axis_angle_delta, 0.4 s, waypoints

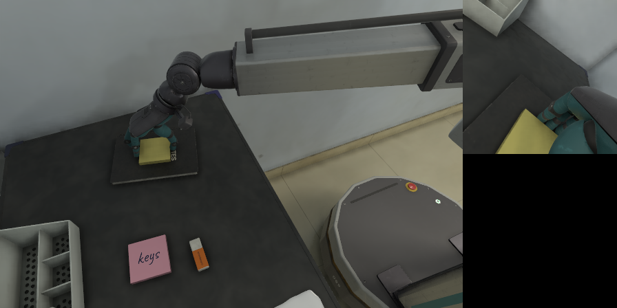R 394 825 768, 0 0 -100, 21 98 -1, 74, tips 15 3 122, 21 92 122, 4 92 123, -12 92 120, -28 85 106. Camera -68 800 1299, 56 -22 -80, -38 -93 0

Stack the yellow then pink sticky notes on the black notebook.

position: -0.2 0.1 1.5; gripper: 8.5; thumb: 0.0 -0.7 0.0; index: 0.0 0.6 -0.1; middle: 0.0 0.7 0.0; ring: 0.0 0.7 0.0; little: 0.0 0.8 -0.3
